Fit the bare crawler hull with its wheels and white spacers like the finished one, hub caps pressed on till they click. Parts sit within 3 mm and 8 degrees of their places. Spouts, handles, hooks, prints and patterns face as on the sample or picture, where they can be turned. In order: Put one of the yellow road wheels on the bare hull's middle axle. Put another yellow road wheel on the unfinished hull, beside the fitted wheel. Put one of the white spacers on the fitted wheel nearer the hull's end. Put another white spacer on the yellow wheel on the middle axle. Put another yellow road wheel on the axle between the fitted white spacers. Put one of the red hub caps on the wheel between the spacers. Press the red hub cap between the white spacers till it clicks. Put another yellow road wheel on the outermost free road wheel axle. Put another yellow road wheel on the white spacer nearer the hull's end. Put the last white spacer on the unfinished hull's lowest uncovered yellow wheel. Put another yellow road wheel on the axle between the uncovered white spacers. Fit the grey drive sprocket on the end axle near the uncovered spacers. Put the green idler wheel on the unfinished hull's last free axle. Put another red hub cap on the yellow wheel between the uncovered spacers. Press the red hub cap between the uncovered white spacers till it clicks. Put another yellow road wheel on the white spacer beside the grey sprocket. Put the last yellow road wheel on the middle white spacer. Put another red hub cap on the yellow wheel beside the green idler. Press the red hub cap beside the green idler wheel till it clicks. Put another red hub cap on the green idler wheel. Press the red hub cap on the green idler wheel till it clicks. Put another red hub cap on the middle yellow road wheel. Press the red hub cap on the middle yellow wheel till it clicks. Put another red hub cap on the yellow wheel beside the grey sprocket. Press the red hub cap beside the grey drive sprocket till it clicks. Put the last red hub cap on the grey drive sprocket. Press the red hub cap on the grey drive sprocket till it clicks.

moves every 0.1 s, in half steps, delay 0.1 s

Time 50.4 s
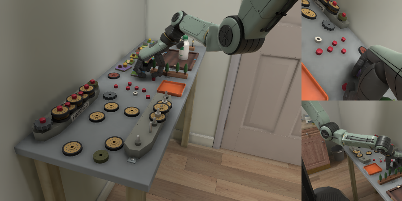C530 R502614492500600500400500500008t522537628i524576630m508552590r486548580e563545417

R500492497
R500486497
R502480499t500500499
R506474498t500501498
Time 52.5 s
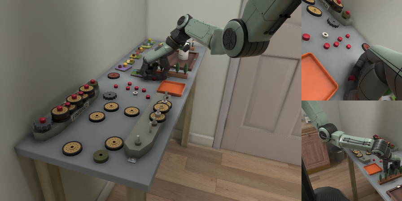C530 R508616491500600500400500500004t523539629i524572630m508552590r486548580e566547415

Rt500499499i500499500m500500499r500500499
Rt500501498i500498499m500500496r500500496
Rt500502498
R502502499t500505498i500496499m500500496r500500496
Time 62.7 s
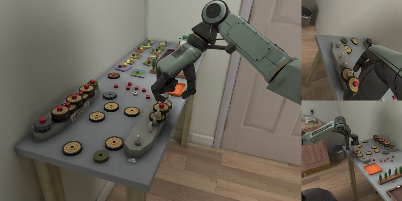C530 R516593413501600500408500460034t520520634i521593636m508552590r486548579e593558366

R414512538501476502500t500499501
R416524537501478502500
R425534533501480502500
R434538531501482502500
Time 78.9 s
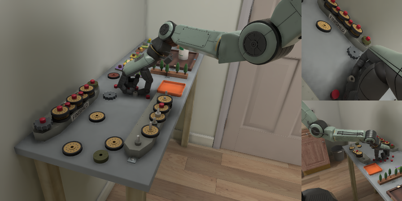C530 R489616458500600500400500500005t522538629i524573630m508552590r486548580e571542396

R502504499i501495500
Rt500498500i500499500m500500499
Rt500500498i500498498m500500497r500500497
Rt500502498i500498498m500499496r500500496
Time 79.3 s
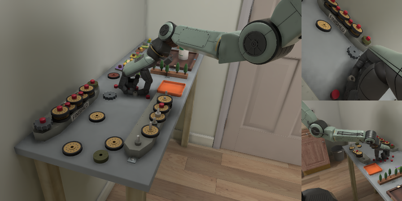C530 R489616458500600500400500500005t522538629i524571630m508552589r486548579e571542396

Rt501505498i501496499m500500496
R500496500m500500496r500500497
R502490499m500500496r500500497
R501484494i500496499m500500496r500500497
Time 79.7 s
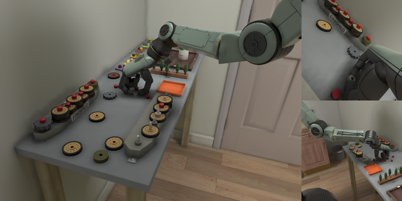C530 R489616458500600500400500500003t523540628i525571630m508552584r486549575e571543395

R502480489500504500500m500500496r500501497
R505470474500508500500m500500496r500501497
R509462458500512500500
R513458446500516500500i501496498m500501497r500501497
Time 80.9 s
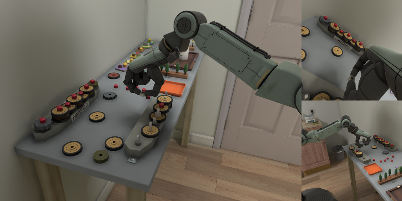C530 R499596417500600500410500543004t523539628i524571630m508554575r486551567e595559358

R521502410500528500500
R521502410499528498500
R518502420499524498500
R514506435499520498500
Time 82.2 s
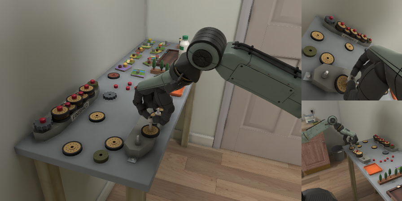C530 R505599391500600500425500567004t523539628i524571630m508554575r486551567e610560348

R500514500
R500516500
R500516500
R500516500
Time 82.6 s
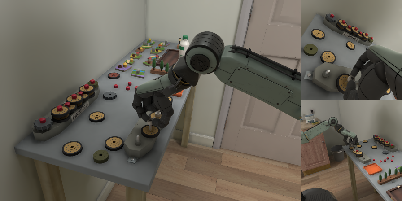C530 R504602391500600500425500567004t523539628i524570630m508554575r486551567e610560348

R500516500
R500514500
R500512500t500503500
R500510500t500501500i500499500
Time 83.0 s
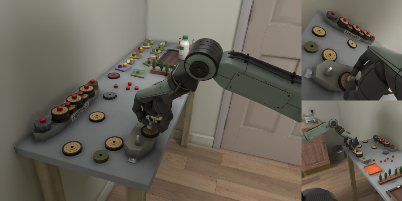C530 R505605392500600500425500567004t523539628i524570630m508554575r486551567e611560348

R500506500t500499500i500501500
hold
Rt500499499
Ri500501500
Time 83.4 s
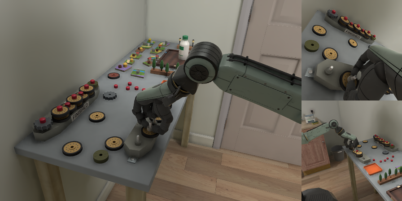C530 R504607392500600500425500567006t522538629i524572631m508554575r486551567e611560348

Rt500497500i499503500
Rt500496500i499505500
Rt500497500m500499502r500499502
Rt500499500m500499507r500498506
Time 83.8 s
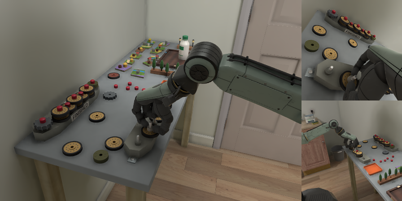C530 R505607392500600500425500567011t522535628i524575631m508554575r486551567e611560348

R500498500t500501501i500501500m500499510r500499506
R500492500t500500501i500501500m500499510r500499507
R499484498t500496501i499505500m500500507r500499507
R496476498500502500500t500492502i499508500m500500504
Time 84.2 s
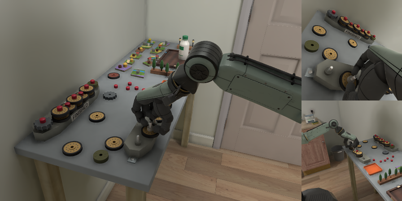C530 R505605391500600500425500567011t522535629i523577631m508552586r486549575e611560348

R482470496500508500500t500490501i499510500
R464464492500518500500t499489503i498511503m500500501
R445474486500526500500t498491505i498509506m500500501r500500501
R431488481500532500500
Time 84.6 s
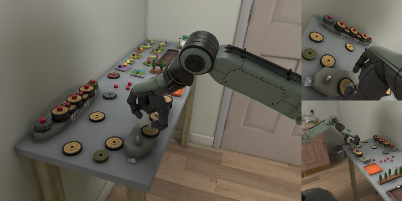C530 R499598390500600500432500574029t522523631i522590632m508552589r486548579e602560350

R429506480500536500500
R429524480500536500500
R444530484500528500500
R462528488500518500500
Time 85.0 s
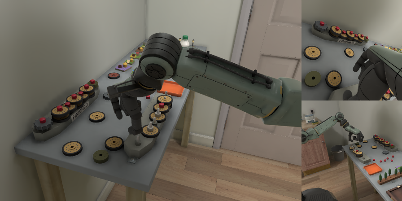C530 R485601386500600500452500587035t520519635i520593637m508552589r486548580e588559352

R481520494500510500500
R494508499
hold
hold
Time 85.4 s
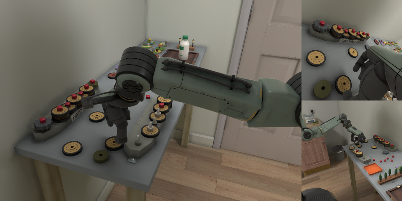C530 R480605385500600500460500592035t520519635i520593637m508552589r486548580e581557352

R500524500
R498546501
R500548500
R500538500t501502496i501499497
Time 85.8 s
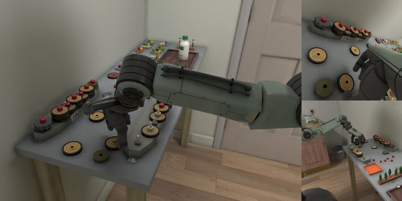C530 R480611385500600500460500592035t520519635i520593637m508552589r486548580e581557352

R500528500t502505494i502495494
R500518500
R502514499t501504497i501495497
Rt500500502i500499501
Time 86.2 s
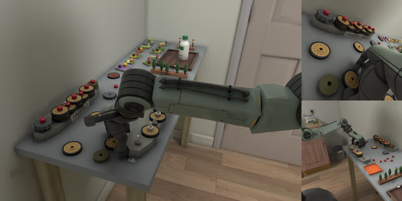C530 R479616385500600500460500592030t522523630i522591631m508552589r486548580e582557352

Rt499501502i500496501m500500498r500500498
Rt499503502i500495501m500499496r500500496
hold
Rt500504499i501494498m500500496r500500496
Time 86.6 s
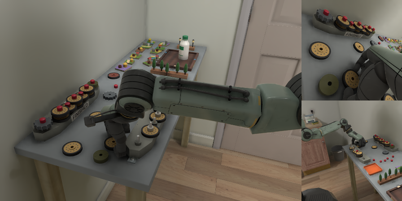C530 R479616385499600500460500592029t522523631i522590631m508552587r486548577e581557352

R503504500m500500496r500500497
R503498500
R503484500m500500496r500501497
R503470500
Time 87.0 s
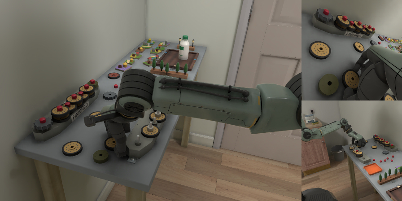C530 R480615385500600500460500592029t522522630i522589631m508552582r487548574e582557352

R507454502500498500500t500505499i501496499m500500496r500501497
R514442509500494500500m500500496r500501497
R535436521500488500500
R559438533500480500500m500501498r500501497
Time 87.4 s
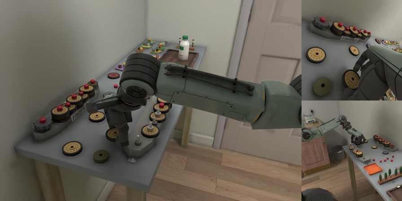C530 R481606386500600500458500591029t521523630i522589631m508552578r486550570e584558352

R577452540500474500500
R585470545500474500500m500502499r500501498
R578496542500476500500
R566518536502478499500
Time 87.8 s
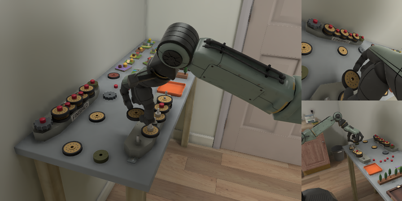C530 R497596394499600500443500582030t521523630i522589631m508553576r486551567e599560351

R545528524502484499500
R524526512
R508516504500498500500
hold
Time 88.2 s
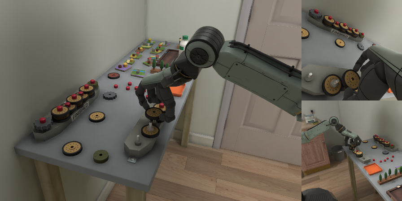C530 R507600400500600500433500574030t521523630i522589631m508554576r486551567e609560348

hold
R500500500
hold
R500502500
R501504502
R501508502
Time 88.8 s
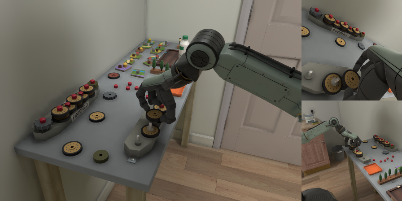C530 R507601400500600500433500574030t521523630i522589631m508554576r486551567e609560348

R500512500
R500514500
R500514500
R500512500
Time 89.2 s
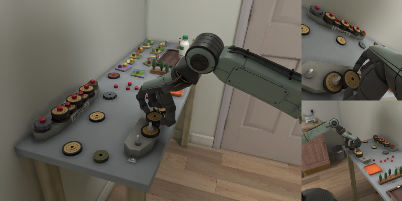C530 R507604400500600500433500574030t521523630i522589631m508554576r486551567e610560348

R500510500t501504499i500497499
R500508500t500501500i500499500
R500506500t500500501i500501500
Rt499499502
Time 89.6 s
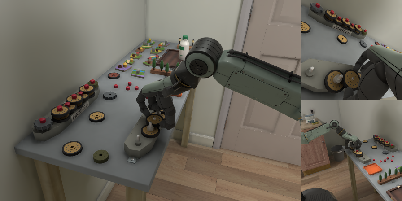C530 R507606400500600500433500574030t522522630i522590631m508554576r486551567e610560348

Rt498499502i500501501
Rt499499503i500501502
Rt499500501
Rt499499503i499501502
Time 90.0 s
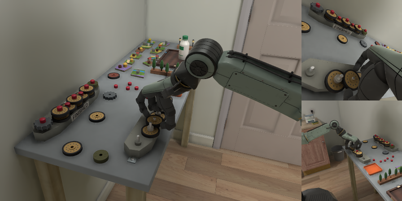C530 R507606400500600500433500574033t520521633i522592632m508554576r486551567e610560348

R500492500i499501503
R500484500i499502504m500499502r500499502
R497478502t500499500m500499507r500499506
R493476508499502498500t501499499m500498509r500498509
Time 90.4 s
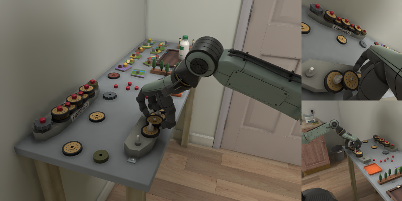C530 R507605400500600500433500574035t519520636i521593635m508554576r486551567e610560348

R481472524500506500500m500499509r500497508
R468472541500510500500t501501499m500500508r500499507
R452482560500514500500t501501499i500499498
R442492573502518499500
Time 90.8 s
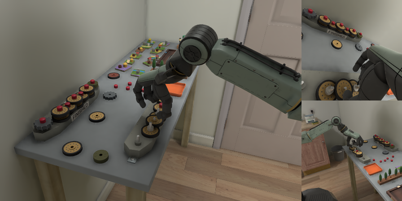C530 R503599405500600500436500577035t520519635i521594637m508552587r487548577e603560351

R439498579502518499500t500500499r500500501
R439500579500518500500
R438500578500520500500
R438498578501520502500
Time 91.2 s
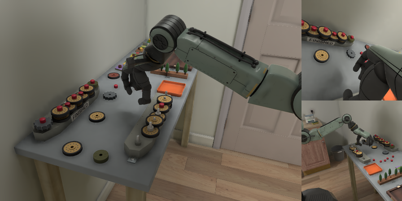C530 R490598422500600499447501585034t521520633i521593635m508552590r486549579e585558360

R436500579503518500500
R438506578503518500500
R443516571501518502500
R449526562501516502500
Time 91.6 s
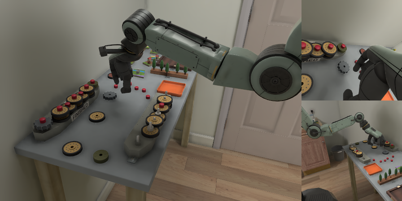C530 R475599441501600499462501592034t521520633i521593635m508553590r487548580e563548374

R461528548503512500500
R475526533503508500500
R487518517
R495508504
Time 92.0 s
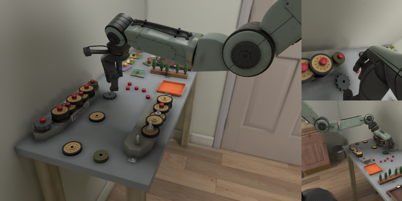C530 R467605451501600500469501595034t521520633i521593635m508553590r487548580e554541380

R500502500501500502500
hold
hold
R500516500500504500500
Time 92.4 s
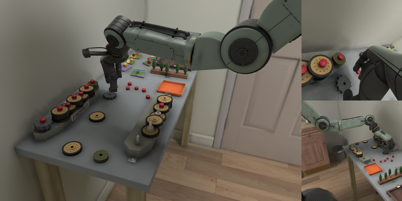C530 R467605451500600500469500595034t521520633i521593635m508553590r487548580e554541380

R500538500500510500500
R499546498500510500500
R500542500t500500499i500499499
R500530500t501504495i501496495
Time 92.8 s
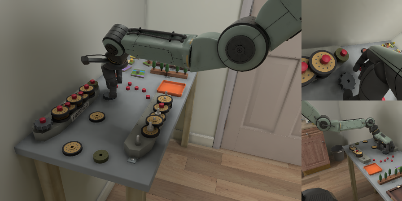C530 R467613451501600500475500597034t521520633i521593635m508553590r487548580e552539381

R502520499t501505496i501495496
R502512499i501495497
Ri501496500
R502506499t501501499i501495500
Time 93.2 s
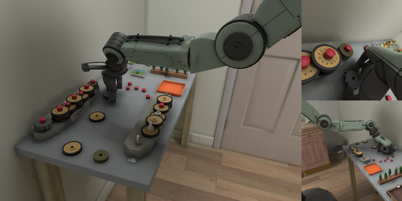C530 R467616451500600500475500597027t522524629i522588630m508553590r487548580e551538381

Rt500498502i500499500
Rt500501501i500498499m500500498r500500498
Rt499502501i500497499m500499496r500500496
R502502499
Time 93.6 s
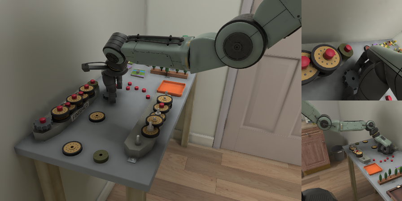C530 R467616451500600500475500597027t522524630i522587630m508553589r487548579e551539381

R502496499t501504498i501494499m500500496r500500496
R502488496500498500500m500500496r500500497
R503478490t501505498m500500496r500500497
R509468476500494500500m500500496r500501497
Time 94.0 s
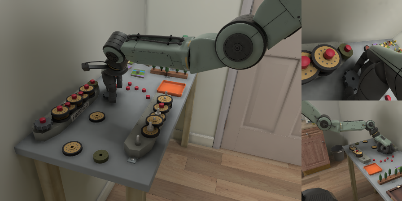C530 R467614451500600500474500597025t523525629i522586630m508552583r487549574e553540380

R518460460500488500500
R524458445500482500500t499504499m500500496r500501497
R526456434500480500500
R529458424499478498500m500501497r500501497
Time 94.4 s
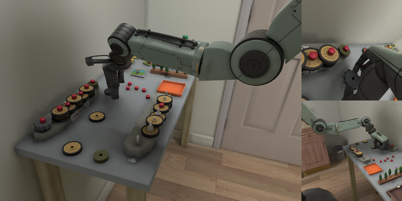C530 R470607443500600501466499594025t523525629i522587631m508552580r486550571e561546374

R532466419499476498500
R535474415499474498500
R535486415497474500500m500501499r500501499
R533496414497474500500
